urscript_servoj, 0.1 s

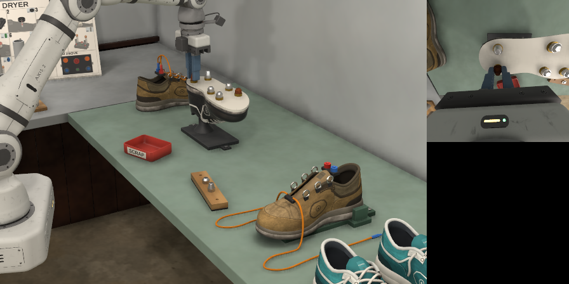R joints -37 36 68 0 77 -169, 566 382 180, 0 0 -100, 44 -90 0, 16. Torso joints 338. Camera 371 -1527 777, 12 91 -39, 99 -14 -1
servoj([-0.6468, 0.6235, 1.1785, -0.0006, 1.3396, -2.9544])
rq_move(217)
set_torso([0.338])

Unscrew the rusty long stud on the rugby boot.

servoj([-0.6478, 0.6220, 1.1747, -0.0008, 1.3424, -2.9164])
rq_move(255)
